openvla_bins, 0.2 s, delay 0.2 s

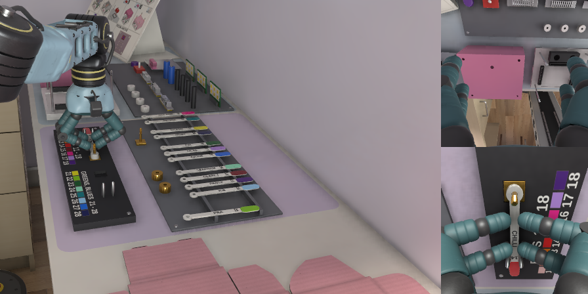R -248 3 938, -8 90 43, -92 10 -37, 5, tips 19 -11 108, 19 11 109, -19 11 109, -19 -10 108. L -273 -400 1240, -8 90 43, 38 42 -82, 112, tips 19 66 131, 19 -66 131, -19 -66 131, -19 66 131. Base. Camera 1216, 8 -90 -43

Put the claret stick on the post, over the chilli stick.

130 121 124 128 130 129 17 128 128 129 128 128 128 128 128 128 128 128 128 128 128 128 128 128 128 255 128 128 128 128 128 128 128 128 128 128 128 128 128 128 128
